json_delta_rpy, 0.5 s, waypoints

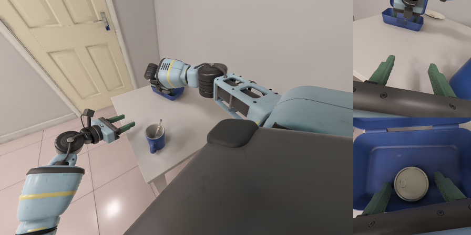R 703 -480 23, 18 -52 -84, -94 -33 0, 82. L 602 -152 74, 13 -94 -32, -99 -14 0, 65. Camera 194 -57 478, 47 -49 -74, -72 -70 0

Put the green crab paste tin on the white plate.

{"right": {"position": {"x": 0.1, "y": -0.4, "z": 0.0}, "grip": 0.67}, "left": {"position": {"x": 0.1, "y": 0.2, "z": 0.1}}}
